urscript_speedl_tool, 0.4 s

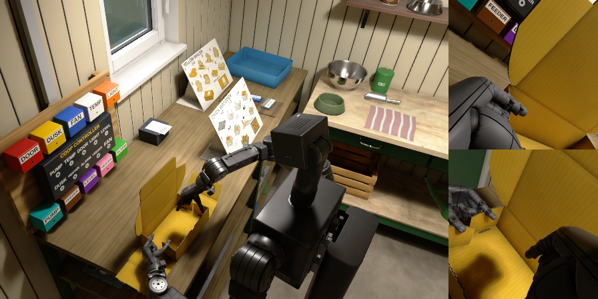R -64 1074 926, 4 97 -22, -99 6 9, 59, tips 13 -10 103, 13 86 105, 5 37 62, -9 34 55, -18 33 50. L -168 1141 830, 39 9 92, 92 1 -39, 39, tips 20 -4 105, 15 -73 108, 5 -38 53, -8 -37 47, -18 -35 43. Base. Camera 1210, 4 64 77, 100 -6 0

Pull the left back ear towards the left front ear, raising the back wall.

speedl(in_tool([0.050, 0.098, -0.070, -0.68, -0.01, -0.23]), a=5) # right
rq_move(66) # right
set_thumb([0.000, 0.000, 0.000]) # right
set_index([0.000, 0.000, 0.000]) # right
set_middle([0.000, 0.000, 0.000]) # right
set_ring([0.000, 0.000, 0.000]) # right
set_little([0.000, 0.000, 0.000]) # right
speedl(in_tool([0.000, 0.000, 0.000, 0.00, 0.00, 0.00]), a=5) # left
rq_move(145) # left
set_thumb([0.000, 0.000, 0.000]) # left
set_index([0.000, 0.000, 0.000]) # left
set_middle([0.000, 0.000, 0.000]) # left
set_ring([0.000, 0.000, 0.000]) # left
set_little([0.000, 0.000, 0.000]) # left
set_base([0.000, 0.000, 0.000])
